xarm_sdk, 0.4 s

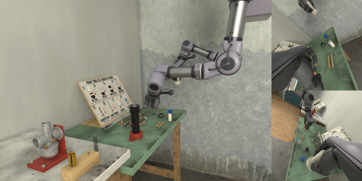R 420 -179 234, -1 2 -100, 50 86 1, 20, tips 15 27 124, 22 61 125, 5 62 124, -12 43 56, -28 40 51. L 444 195 98, 16 -2 -99, -43 90 -9, 22, tips 15 -20 109, 23 -70 109, 5 -44 69, -12 -41 61, -27 -38 56. Base. Camera 21 1157 415, 47 -86 -18, -88 -47 -6
right.set_servo_cartesian([420.2, -179.2, 234.3, 179.2, -1.0, 149.8])
right.set_gripper_position(175)
right.move_thumb(15.0, 26.5, 124.2)
right.move_index(21.7, 61.0, 124.6)
right.move_middle(5.0, 61.6, 124.1)
right.move_ring(-11.8, 43.4, 55.7)
right.move_little(-27.7, 39.8, 50.7)
left.set_servo_cartesian([444.3, 194.7, 98.0, -174.9, 7.9, -153.8])
left.set_gripper_position(191)
left.move_thumb(15.4, -20.3, 108.6)
left.move_index(23.0, -70.1, 109.3)
left.move_middle(5.0, -43.6, 68.6)
left.move_ring(-11.5, -41.3, 61.4)
left.move_little(-27.3, -38.3, 55.8)
base.move(0.0, 0.0, 0.0)

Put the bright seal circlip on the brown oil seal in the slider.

right.set_servo_cartesian([420.3, -179.0, 234.6, 179.3, -1.0, 149.8])
right.set_gripper_position(42)
right.move_thumb(17.9, 53.7, 115.1)
right.move_index(20.7, 47.8, 119.9)
right.move_middle(5.0, 49.5, 118.7)
right.move_ring(-11.6, 43.5, 55.6)
right.move_little(-27.5, 39.9, 50.6)
left.set_servo_cartesian([467.8, 257.0, 171.7, -178.1, 5.8, -141.5])
left.set_gripper_position(165)
left.move_thumb(15.5, -21.8, 107.9)
left.move_index(23.0, -67.6, 108.3)
left.move_middle(5.0, -43.5, 69.2)
left.move_ring(-11.4, -40.8, 61.6)
left.move_little(-27.0, -37.8, 56.1)
base.move(0.0, 0.2, 0.0)
